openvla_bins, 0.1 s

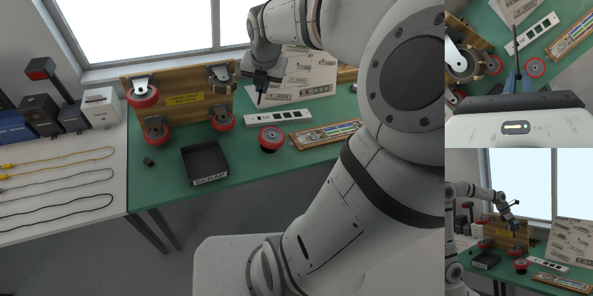R 120 -183 617, 13 29 95, 94 28 -22, 12. Camera 633, 0 -62 -78

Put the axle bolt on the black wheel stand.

138 142 141 129 129 127 0
